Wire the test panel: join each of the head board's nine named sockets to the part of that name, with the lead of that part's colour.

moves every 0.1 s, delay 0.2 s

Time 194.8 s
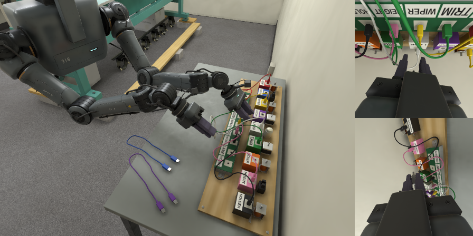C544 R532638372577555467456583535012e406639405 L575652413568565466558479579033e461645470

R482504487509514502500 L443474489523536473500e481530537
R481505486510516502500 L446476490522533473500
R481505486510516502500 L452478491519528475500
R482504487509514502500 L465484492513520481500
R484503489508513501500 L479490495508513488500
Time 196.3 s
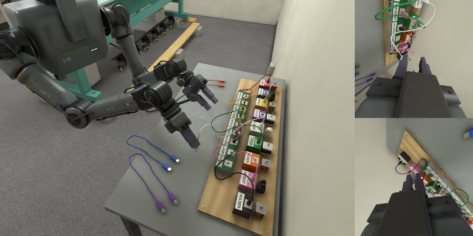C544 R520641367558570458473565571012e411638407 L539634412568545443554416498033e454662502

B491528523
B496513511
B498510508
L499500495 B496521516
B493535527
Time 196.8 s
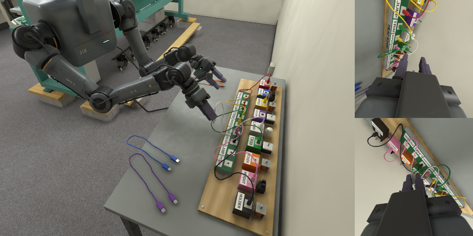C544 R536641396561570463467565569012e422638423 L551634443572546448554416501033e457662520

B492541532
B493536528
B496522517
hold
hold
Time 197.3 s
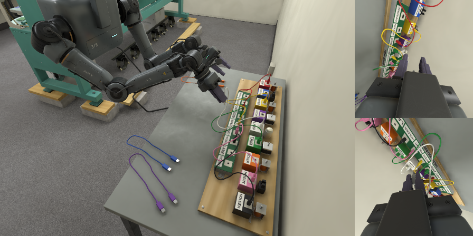C544 R553641429564570469461565565012e436638444 L563634477577546456553415506033e462662544

hold
hold
hold
hold
hold
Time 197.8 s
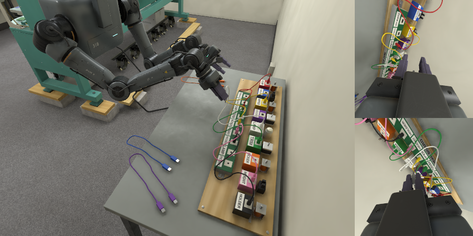C544 R553641428564570469460565565012e436638444 L563634477577546456553416506033e462662544

hold
hold
R500502493504504498500 L500500500503502498500
R501503483508508496500 L500500500508505496500
R502506469514514493500 L500500500514508492500
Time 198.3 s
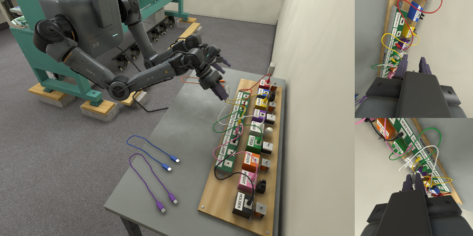C544 R553641428565570469461565566012e436638444 L563634477577545456553415506033e462662544

R503508457521521490500 L500499500519511488500
R503510448525526488500 L500500500523514486500
R503512444527528488500e508489499 L500500500526515486500
R502513443527527488500e509486493 L500500500527516485500
R502513446524524489500e511483492 L501499499526516485500
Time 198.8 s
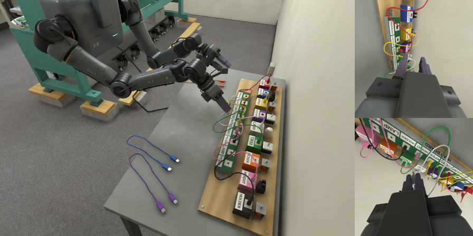C544 R554646406565570471500538593012e439635447 L563634477577545456532412466033e469661554

R502518457519519492500 L500500499526516485500
R502522466512513494500 L500500500526515485500
R501522478506506497500 L500500500524514486500e516490518
R500521488 L500500501521513488500
R500514494 L500501500515510492500
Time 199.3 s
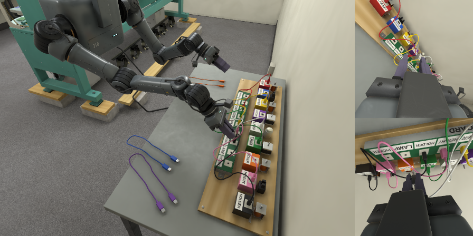C544 R555656382566570473537500593012e443628442 L563634476578545456492438422033e478657565

R500508498 L500500500509506495500
R500503499 L500500500505503497500
hold
hold
hold
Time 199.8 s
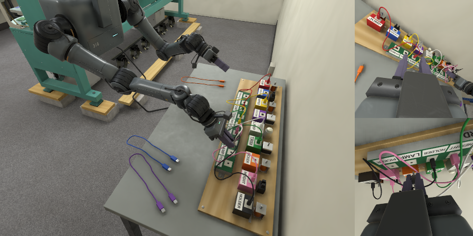C544 R556662380566570474537500593012e443628441 L563634477577545456475458413033e481655568

hold
R500504500
R500508500500501500500
R499512500
R499513500
R499513500
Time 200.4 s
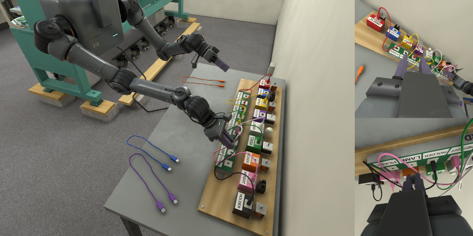C544 R555665380566570473538500593012e442628441 L563634477577545456475458413033e480655568

R500510500
R500507500
R499505500
R499505501500500500500
hold
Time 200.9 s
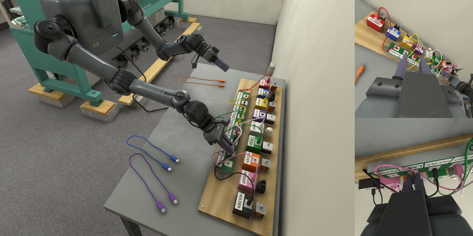C544 R555669380567570473538500593012e442629441 L563634477577545456475458413033e480655568

hold
R499508501
R498511501
R497518502501500503500
R496523502502500504500
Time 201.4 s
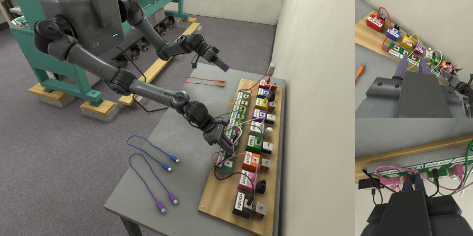C544 R555670380567569473538500593012e442630442 L563634477577545456475458413033e480655568

R495526503502500505500
R494528503502501505500
R494529503
hold
hold
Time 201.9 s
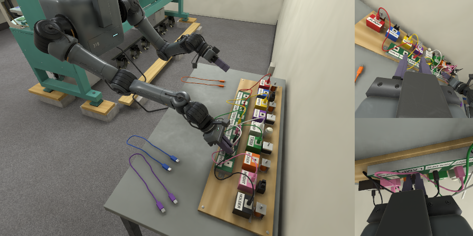C544 R555671380566570473538500593012e442629442 L563634476577545456475458413033e480655568

R495521502501500504500
R497513502501500502500 L498500501
R499505501500500501500e499499495
R500499501499500500500
R500497500
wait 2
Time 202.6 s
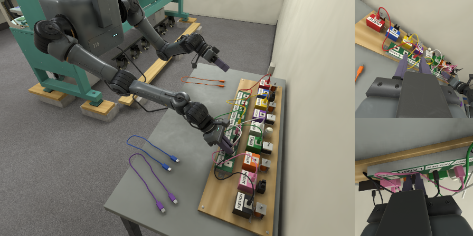C544 R555670380566570473538499592012e442629441 L563634476577545456475458413033e481655568

hold
R500500501
R499503501500500500500
R498509501500500501500
R496514502500500502500
R495518502501500503500
R495521502
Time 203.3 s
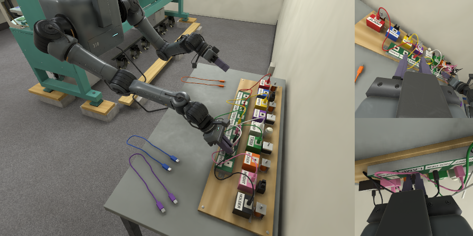C544 R555670380566570473538500592012e441630441 L563634476577545456475458413033e480655568

R495522503
hold
hold
R497515502501500503500
R498509501500500501521
R499508501
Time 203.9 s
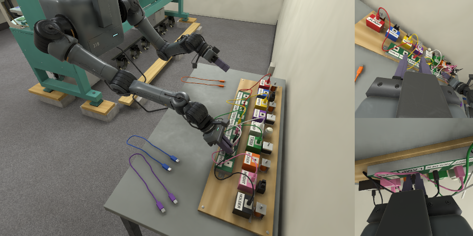C544 R555670380567569473538500592012e441630441 L563634476577545456475458413033e480655568

R499507501
hold
hold
R496504505
R492498508
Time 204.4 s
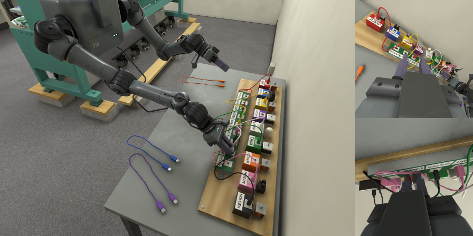C544 R555670379567569472538500592031e441630441 L563634476577545456475458413033e481655568

R485488509
R479478509
R473471509e486522515
R468470511498498500500e482524511 L500500499
R466474510493493502500e478525505 L497501496
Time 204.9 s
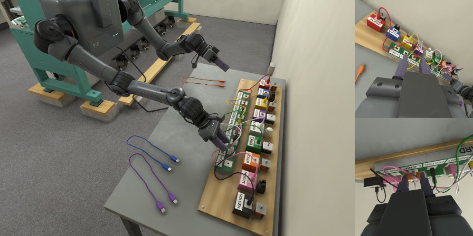C544 R547663383566570473538500592033e437638448 L563634477577545456475458413033e480655568

R466479506486487505500 L492502490502501500500
R469486499476479508500 L486504479504503499500
R472491493469472511500 L480505469505504498500
R473495490465469513500 L475507463507505498500
R474496489462468514500 L472507459508505497500
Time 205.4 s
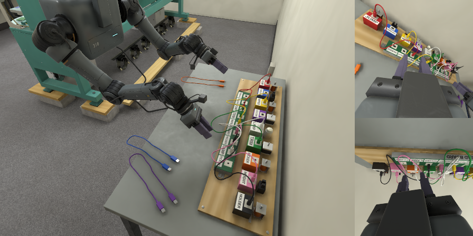C544 R530652386568567470512530595033e422652446 L558635470576546455472461412033e485651567

R474497489461468515500 L471508457507506497500
R474497488462469516500 L471508456507506498500
R474497488462470517500e471509478 L469508455508506498500
R474496488462470517500e471507477 L470507456508506498500
R475496488462470518500 L471507456507507498500
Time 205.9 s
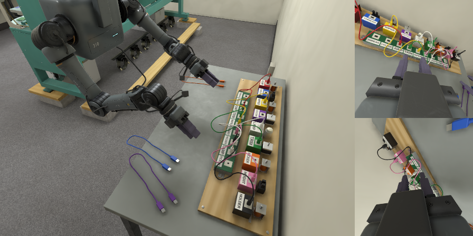C544 R515649380569563463450577539033e405660435 L543639446574549454461476411033e495641554

R475497489461471519500 L470508456507507497500
R475497489461472520500 L470508457508506497500
R475497489462473520500 L471507457507506498500e493487461
R477497489465475519500 L472506459506506498500
R479497490469478518500 L476506465506506498500
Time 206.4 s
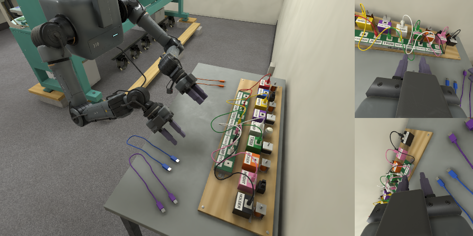C544 R501647373569557456428548450033e387659418 L526643422571552453450492414033e494634533

R485498494478484513500 L483505476505504499500
R491499497487491508500 L490503486503502499500
R497500499494496504500 L496501494
L499500498500501500500
R501500500500500500500 L500500500
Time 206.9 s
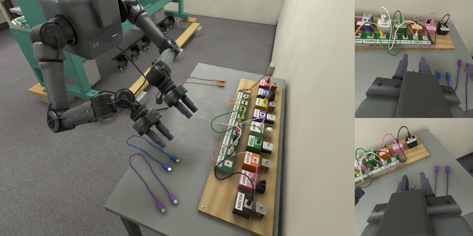C544 R492646369569554452443501418033e376654407 L517646407570554453444501417033e489631522

hold
L501500502
R501500500501501499500 L504499508
R503500501504502498491 L509498516
R507500504511507494500 L517497530
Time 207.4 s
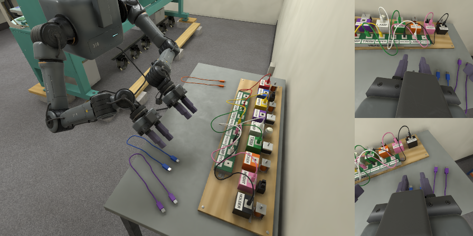C544 R492646369569554452443500418033e376654407 L517646408569554452443500418033e490632523

R513499506518512489500e521510518 L524495544
R519500509527518485500e531511527 L529494553
R523500509534523482500 L531494556
R526499510536526481500 L529494554
R525500510537527482500 L525495548
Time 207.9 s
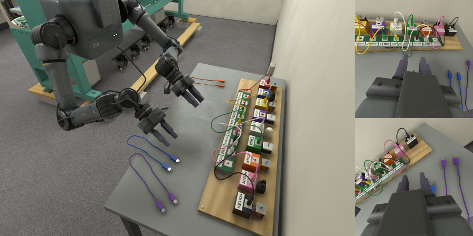C544 R499646372570557456430538439024e391659421 L528643429569554452443500418033e494640545

R525499510537528482500 L518496533
R525499510537528483500 L512497520
R525499509536529483500 L506498509
R526499510536529484500
R525499510536530485500
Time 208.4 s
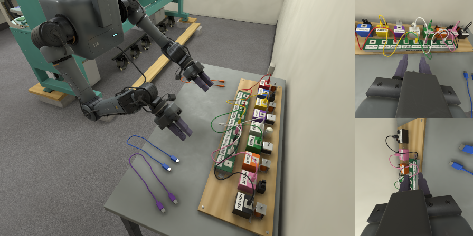C544 R513645378569563463441578522024e409658435 L539641449569554452443500418033e489648557

R525499510536530486500
R525499509535531486500e525485508
R525499509535531487500e525483508
R525501508533530489500
R525503508530527490500
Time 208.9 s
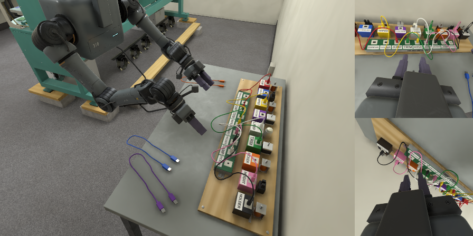C544 R528645383567567469496545589024e424650442 L539641449569554452443500418033e489647557

R523508504522521492500
R521514500514514495500
R519520496507507498500
R518522494502502500500
R517521493
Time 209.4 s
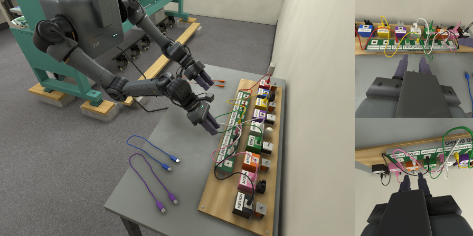C544 R541650386566570473537501593024e435640447 L539641449569554452443500418033e489647557

R514518494
R509512496
R504507498
hold
R500501499
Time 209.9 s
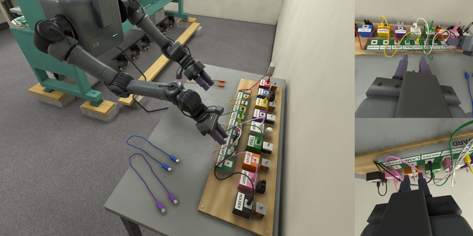C544 R548660383565571473537500593024e439635446 L539641449569554452443500418033e489647557

hold
hold
hold
R502502499
R505505498
R509509496
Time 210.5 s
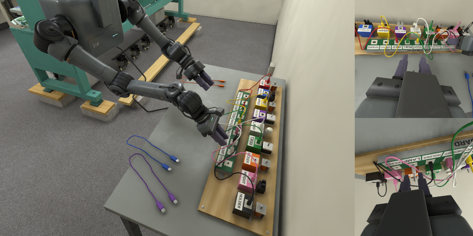C544 R549660382565571473537500593024e439635446 L539641449569554452443500418033e489647557

R512512495
R513513495
R513513495
R509510496
R506506498
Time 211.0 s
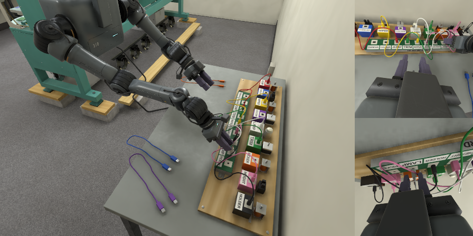C544 R555667380565571473537500593024e442629441 L539641449569554452443500418033e489647557

R503503499
hold
hold
R500500500500500500476
hold
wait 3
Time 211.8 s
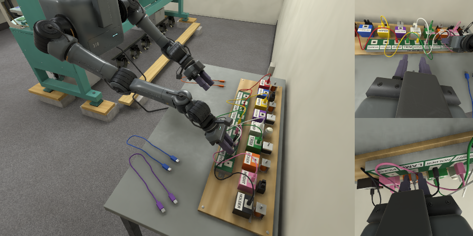C544 R557669379565571473537500593024e443626439 L539641449569554452443500418033e489647557

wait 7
R500500499
hold
hold
R499504499
R498507500
R497514500501501502500
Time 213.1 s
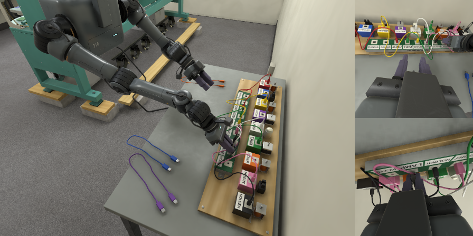C544 R557669379566571474537500593012e443626439 L539641449569554452443500418033e489647557

R496521501501501503500
R495525502502500504500
R493526502
R493527502
hold
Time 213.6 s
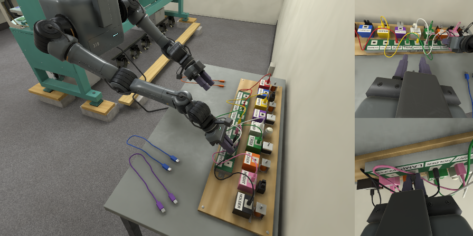C544 R557669379566571474537500593012e443627439 L539641449569554452443500418033e489647558

hold
R495520502e499497491
R496513501501501503500
R498505500500500502500
R499499500500500501500
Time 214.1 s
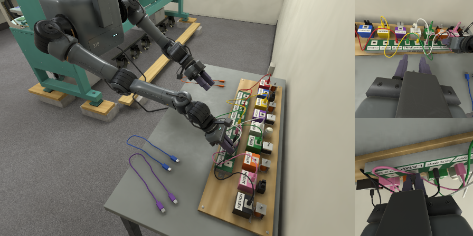C544 R557669379566571474537500593012e442628439 L540641449569554452443500418033e489648557

R500498500
hold
hold
hold
R499498500499500500521
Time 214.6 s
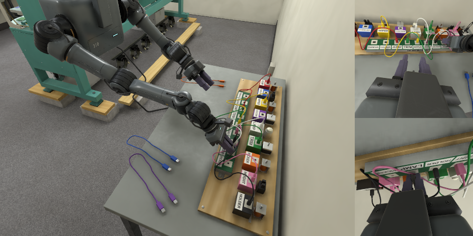C544 R557669379565571474537500593012e443627438 L539641449569554452443500418033e489648557

hold
R500499500500500500500
hold
hold
hold
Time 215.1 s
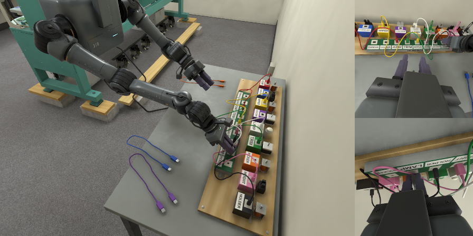C544 R557669379566570473537500593029e443627438 L539641449569554452443500418033e489648557

R499501500
R499501500
R500502500
hold
R498499501
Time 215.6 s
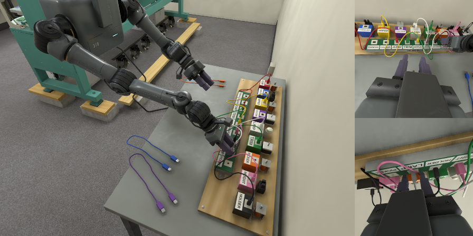C544 R557669379566571474537500593033e443627438 L539641449569554452443500418033e489648557

R495495502
R489489505
R482481508
R474476510
R468473512499500500500
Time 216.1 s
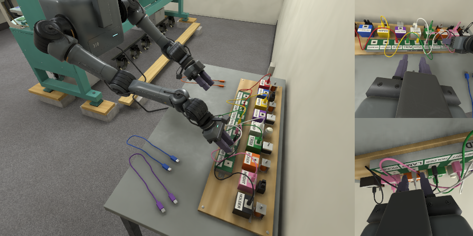C544 R552664381566571473537500593033e440633443 L539641449569554452443500418033e489648557

R466474511495496502500 L499501498
R466478508489489504500e476527498 L498501496
R467484501480481507500e471527489 L495501491
R470491495471474510500e470524485 L491501484
R473495491466470512500e470521484 L489502479
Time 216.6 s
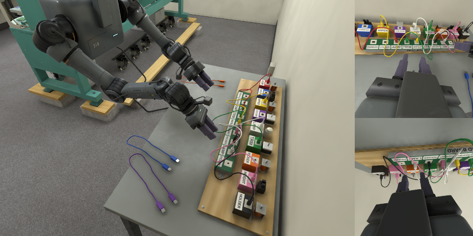C544 R533651386566569472522519596033e428648446 L538641447569554452443500418033e490647556

R474497490464468513500e470519484 L487503475
R474497489463468514500 L486503474
R474498488462469515500 L486503474
R474498489462469516500 L485503474
R474497489463469517500 L485503474
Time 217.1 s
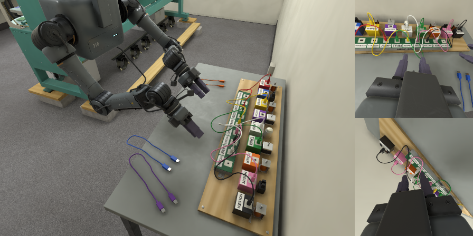C544 R519649380568564464460573555033e411657436 L531643434569554452443500418033e494641546

R474497489463470517500 L486503474
R474497489462471518500e469503474 L486503473
R474498489461472519500e466499468 L485503473
R474497488461472520500e465495467 L485503473
R475497490464474519500e465490466 L486503475
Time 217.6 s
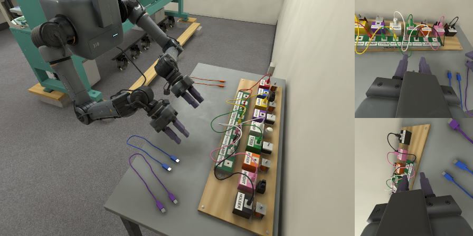C544 R504647374569559458428560465033e394660423 L523644419569554452443500418033e493635533

R477498491467477518500 L488503478
R482499492473481515500 L490502482
R488499495482487511500 L493501488
R495500498491494506500 L497501494
R499500500497498502500
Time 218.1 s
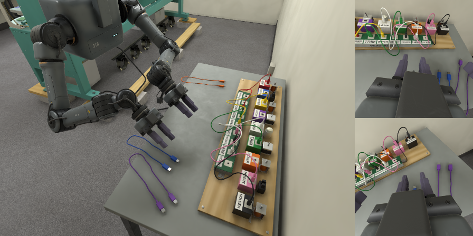C544 R492646369569554453442503419033e376653406 L517646407569554452443500418033e489632523

L500500500
hold
hold
hold
B500499499
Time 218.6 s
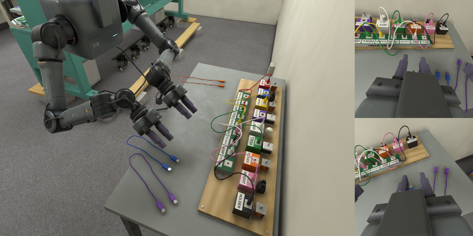C544 R492646369569554453444500417033e376653406 L517646407569554452443500418033e489632522

B502490494
B504476485
B506464478
B506460476
B505466480
B503481489
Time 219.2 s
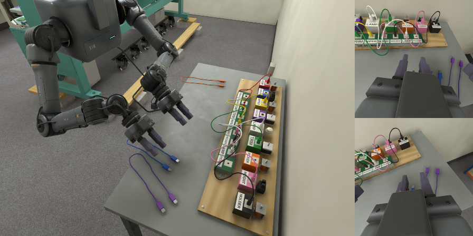C544 R480646353567554449439500420033e364652394 L507646390567554448439500421033e484632503

hold
hold
hold
hold
R498499497
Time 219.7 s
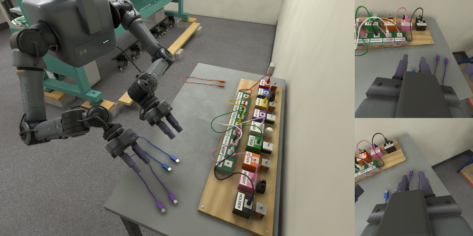C544 R474646345566554448437501422033e360653390 L501646381565554447437501422033e482632497

hold
hold
hold
hold
R499506503502500502497 L497506499501500502497
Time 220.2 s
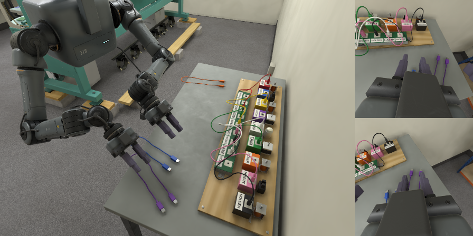C544 R473646344565554447437500422033e360653390 L501646380565554447437500423033e482632497

R498513507504500504500 L494515499503500504500
R498522512506500507500 L489526499506500507500
R498529514507500510500 L487533497508500509500
R502528510506500509500 L491533495507500509500
R505523505505500507500 L497527494505500507500
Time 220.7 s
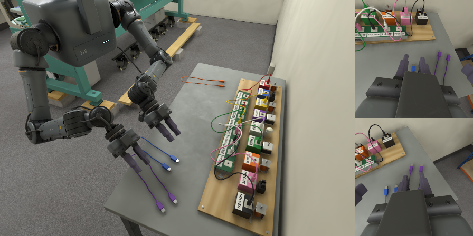C544 R472653348561563452437501422030e367657396 L497654379560563451437500423030e475636494

R506515500 L501518493503500504500
R506508496501500501500 L504509494
R503504496 L504503496
R502501499 L502501498
hold
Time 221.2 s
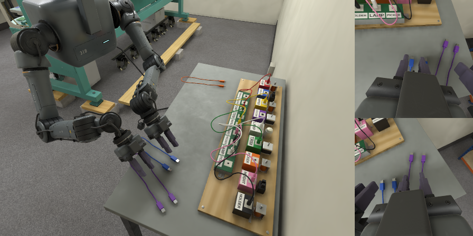C544 R475663349555571455437500422030e370656396 L497665376555571455437500423030e470637491

hold
hold
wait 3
R500500501
hold
hold
